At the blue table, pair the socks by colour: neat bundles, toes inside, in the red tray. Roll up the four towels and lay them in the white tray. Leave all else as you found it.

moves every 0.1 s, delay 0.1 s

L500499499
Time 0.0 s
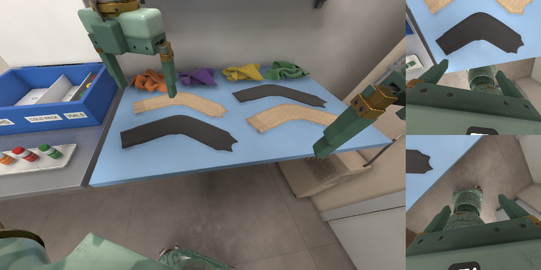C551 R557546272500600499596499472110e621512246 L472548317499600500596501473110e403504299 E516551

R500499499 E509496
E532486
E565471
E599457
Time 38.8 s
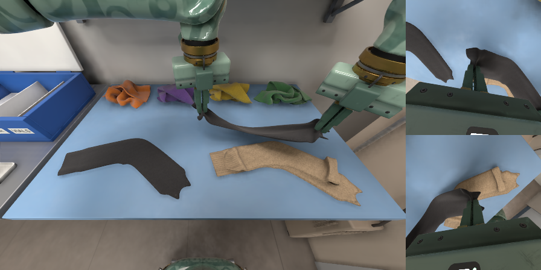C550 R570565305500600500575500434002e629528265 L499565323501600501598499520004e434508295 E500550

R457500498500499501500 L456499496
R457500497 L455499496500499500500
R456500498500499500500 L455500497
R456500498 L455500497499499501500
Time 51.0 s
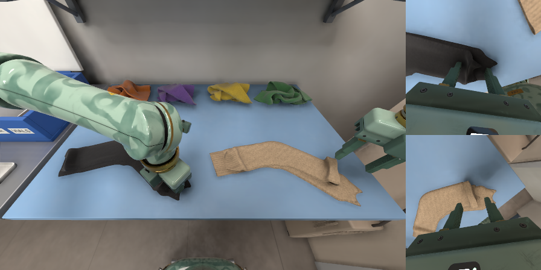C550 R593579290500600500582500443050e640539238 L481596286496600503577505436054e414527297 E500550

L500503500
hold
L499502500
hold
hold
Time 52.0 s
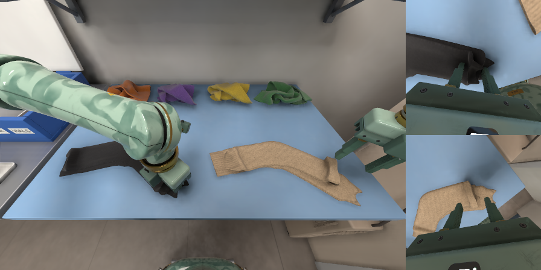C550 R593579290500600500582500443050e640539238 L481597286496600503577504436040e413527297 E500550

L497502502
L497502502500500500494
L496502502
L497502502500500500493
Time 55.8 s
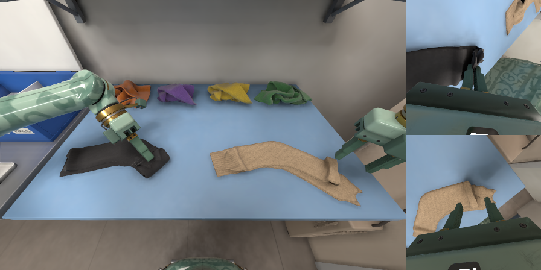C550 R593579290500600500582500443050e640539238 L464591300555570455554429455005e382549275 E500550

L500502500499500499500
hold
hold
hold
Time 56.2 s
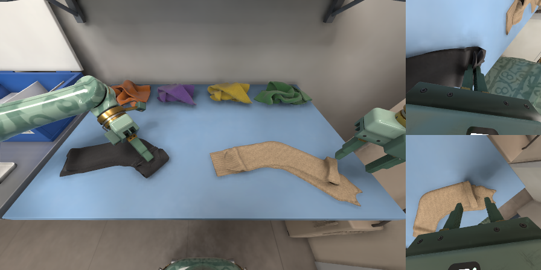C550 R593579290500600500582500443050e640539238 L464593300557567452551426457005e382550275 E500550

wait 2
L501498499500500500510
L502496498500500500517
L502496497
L501495498
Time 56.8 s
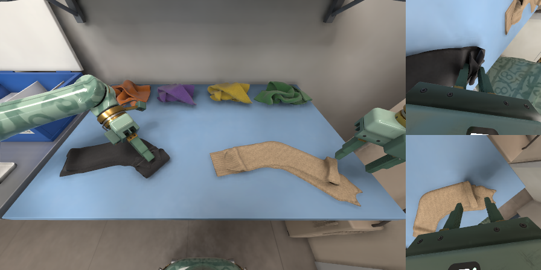C550 R593579290500600500582500443050e640539238 L464592300557567452552426457022e382550275 E500550

L497491502
L493487506
L491486507e500503500
L491486507499501500503e503524500
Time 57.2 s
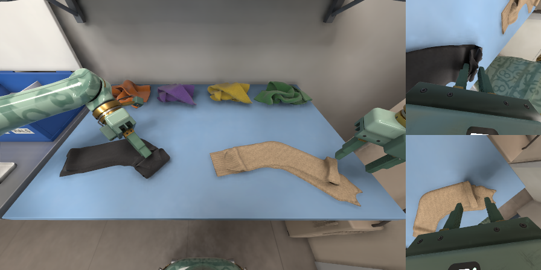C550 R593579290500600500582500443050e640539238 L462588301557567453552426457022e382549275 E500550

L494490504502500503500e504527500
L499494500507499508506e503511501
L503495496510500511500
L504495496511500513503
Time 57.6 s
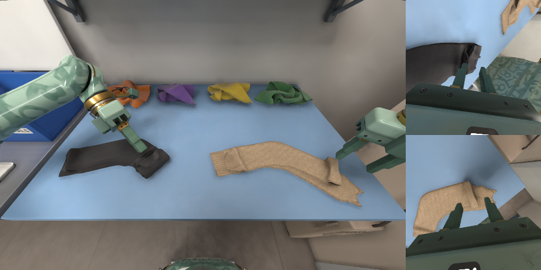C550 R593579290500600500582500443050e641539238 L461584302552574457557433453029e383555275 E500550

L503496496510500513500
L503496496510500513504
L503495496510500513500
L503495497511500512500
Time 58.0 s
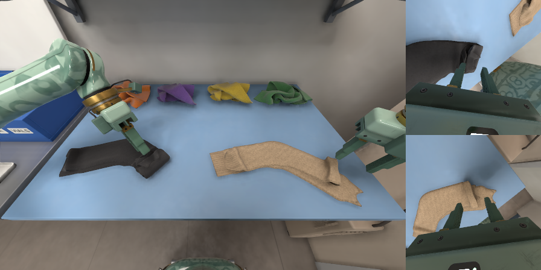C550 R593579290500600500582500443050e640539238 L462582301536588470568453444036e384550277 E500550

L504497496511501512500
L504501495510501513500
L505504495510500513500
L505505495511500513503
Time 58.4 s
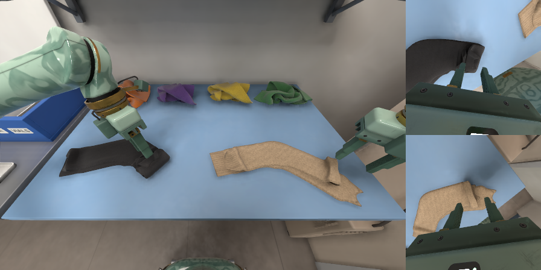C550 R593579290500600500582500443050e640539238 L464582300519597484574475438036e388544282 E500550

L505504495511500512500
L504503495510500512500
L504503495510500513500
L505503496511500513503
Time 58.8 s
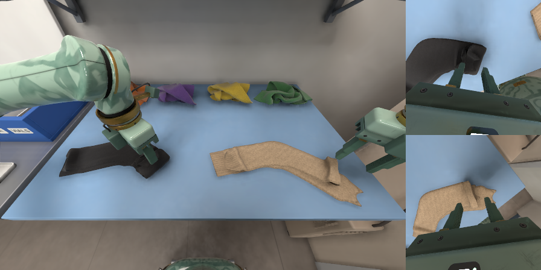C550 R593579290500600500582500443050e640539238 L466584298501600500577499436039e394538287 E500550

L505503495510500513500
L504503495510500513500
L503502496508500509500
L502500498504500504500
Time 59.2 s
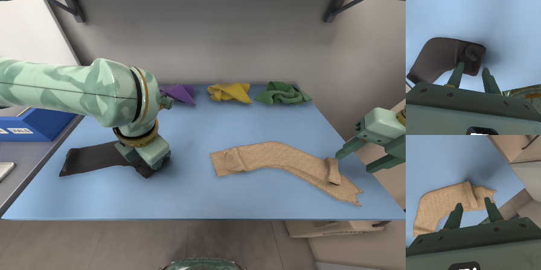C550 R593579290500600500582500443050e640539238 L468585296482597515575523438042e405530293 E500550

hold
hold
L500502500500500500490
L500513502501500501500e502515504
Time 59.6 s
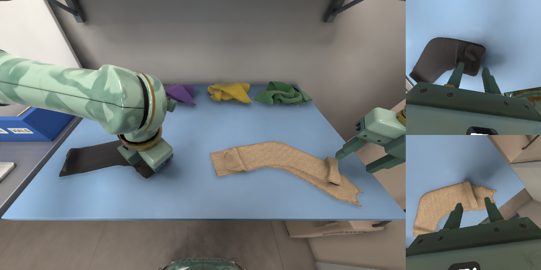C550 R593579290500600500582500443050e640539238 L468585296480597516574526438042e408528294 E500550

L500523503501500502500
L500518502
hold
L500500499501501500500
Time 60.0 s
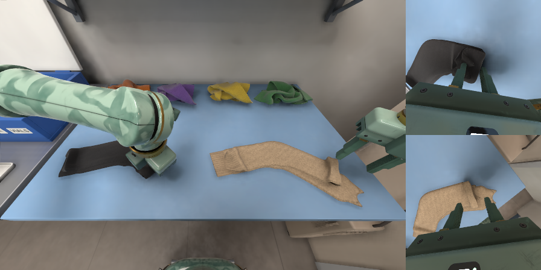C550 R593579290500600500582500443050e640539237 L468592297478596517574528439032e409533295 E500550

hold
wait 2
L500499499
hold
hold
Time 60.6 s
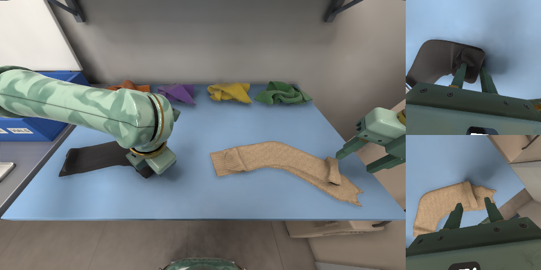C550 R593579290500600500582500443050e640539238 L468592297478596518573528438032e409534296 E500550

hold
L500502500
L500504500500499500500
L500505499
L500505499
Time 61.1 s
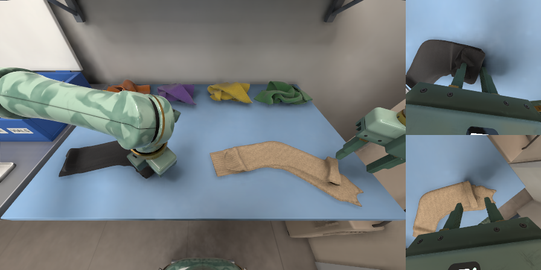C550 R593579290500600500582500443050e640539238 L468593297478596518574528439032e409534296 E500550

L500506499
L500506500
L499504500
L500500500
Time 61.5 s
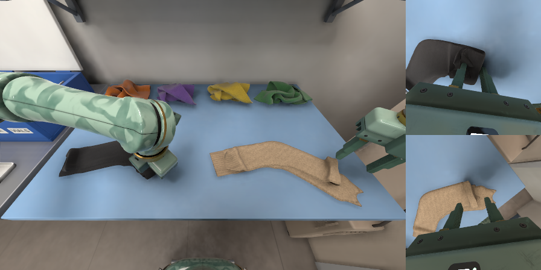C550 R593579290500600500582500443050e640539238 L468595297478596518574528439032e409536296 E500550

hold
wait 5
L499500500
hold
L499500500500500500496
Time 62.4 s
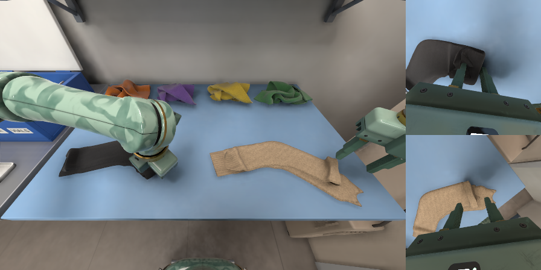C550 R593579290500600500582500443050e640539238 L468595297478596518574528439032e409536296 E500550

L499500500501500501500
L498501501502500503496
L498501501503500503500
L498500501503500504496
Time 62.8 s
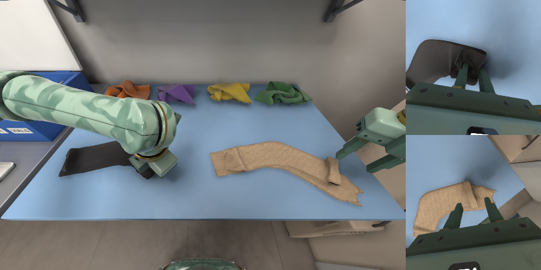C550 R593579290500600500582500443050e640539238 L468595297477595519574530439025e410535296 E500550

L498500501503500504500
L498500501504500505496
L498500501505500505500
L498500501505500506495
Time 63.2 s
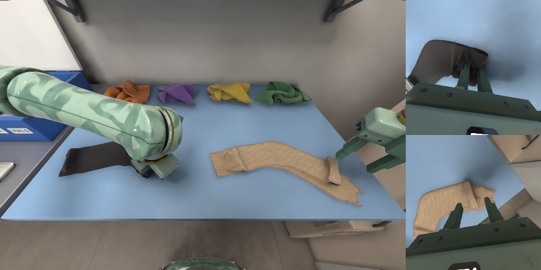C550 R593579290500600500582500443050e640539238 L467595298471592524571538441018e413532297 E500550

L498500501506500507500
L498500501507500509496
L498500501509500511500
L498500501510500512494
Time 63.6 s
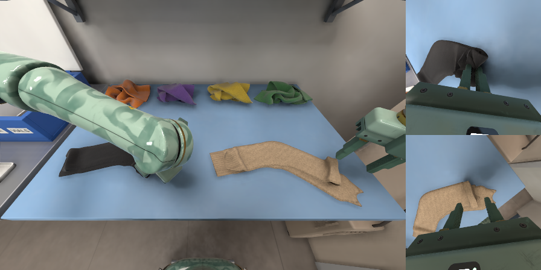C550 R593579290500600500582500443050e640539238 L467595298461586532566550445012e421526299 E500550

L498500502507500509494
L499500501
hold
hold
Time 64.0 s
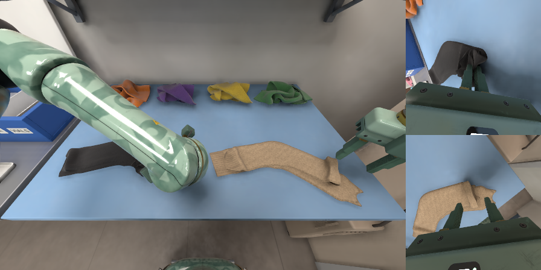C550 R593579290500600500582500443050e640539238 L466594299451577540559563450007e432521300 E500550

hold
L499501500
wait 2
L498496500495500494500
L497492501491500489500
L496490502489500487500
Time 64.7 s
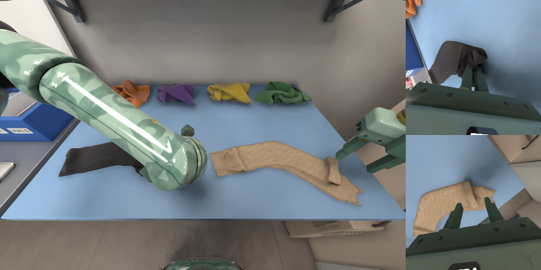C550 R593579290500600500582500443050e640539238 L466594299452578540560563450007e429521300 E500550

L497489502489500487500
L497490503490500487500
L496493503491500488500
L495495504491500488500
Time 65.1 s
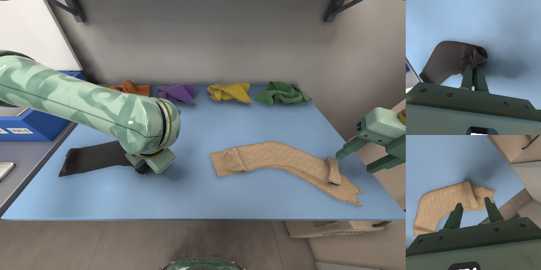C550 R593579290500600500582500443050e640539238 L464590300470592525571539441007e411527295 E500550

L495494504491500488500e470520486
L495494504491500488500e474519486
L495494503491500489500e476515486
L495493504491500489500e479512486
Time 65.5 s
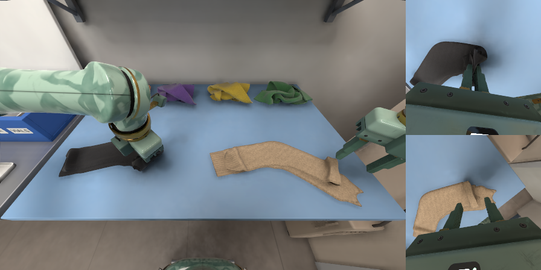C550 R593579290500600500582500443050e640539238 L462587302486598512576518437007e398534289 E500550

L495493503490500489500e482512487
L494496504490500488500
L494499505490500487500
L494500505490500487500
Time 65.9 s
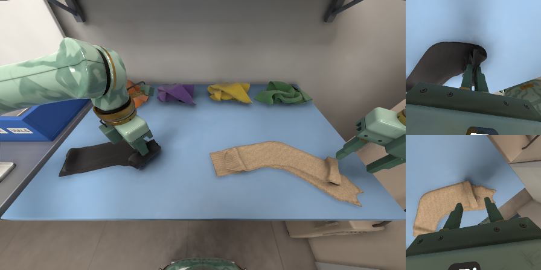C550 R593579290500600500582500443050e640539238 L460585303501600499577499436007e390540284 E500550

L494500504490500487500
L493500505490500487500
L493500505490500487500
L493499505489500488500
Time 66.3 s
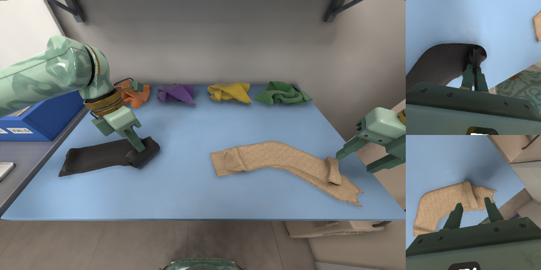C550 R593579290500600500582500443050e640539238 L458585305520597484574475438007e385545278 E500550

L494499504489500488500
L494502504490498488500
L494505503492497488500
L494507503492497489500
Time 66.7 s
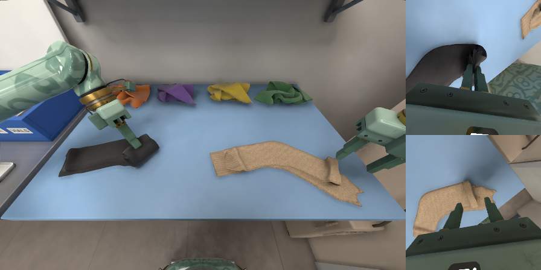C550 R593579290500600500582500443050e640539238 L454586307539587468567450445007e382549275 E500550

L495507503491497489500
L495507504491497489500
L495506503492497490500
L497503502496498493500
